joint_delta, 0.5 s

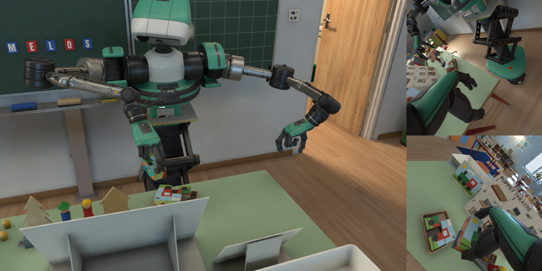R joints 122 57 -113 124 70 -58 57, 485 -126 196, -2 0 -100, 95 31 -2, 86, tips 15 -2 124, 24 98 125, 6 99 125, -10 43 56, -22 42 51. L joints 72 71 -62 76 117 -101 -104, 446 404 142, 0 0 -100, 36 93 0, 55, tips 15 -12 124, 24 -82 125, 6 -82 125, -10 -40 66, -22 -39 60. Torso joints 221. Camera 1440 -246 772, -85 26 -45, 28 96 1

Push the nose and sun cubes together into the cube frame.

R417138531331445273987485t501514501i499491502m500495500r500500500l501499501 L501502496502502503499500i500500500m500500500r500500500l500500499 T501
